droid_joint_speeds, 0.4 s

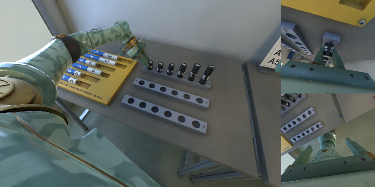R joints 138 29 -93 101 -95 122 -148, 400 -100 354, 0 0 -100, 0 -100 0, 110. L joints 76 52 -71 56 148 -86 -58, 600 347 52, 18 -68 -71, 97 26 0, 29. Torso joints 293. Base. Head 38 52. Camera 144 47 471, 49 38 -79, 61 -79 0

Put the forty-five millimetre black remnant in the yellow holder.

[0.00, 0.00, 0.00, 0.00, 0.00, 0.00, 0.00, 0.00, 0.26, 0.22, -0.17, 0.48, -0.38, -0.09, 0.52, 1.00, 0.000, 0.000, 0.000, 0.000, 0.00, 0.00]
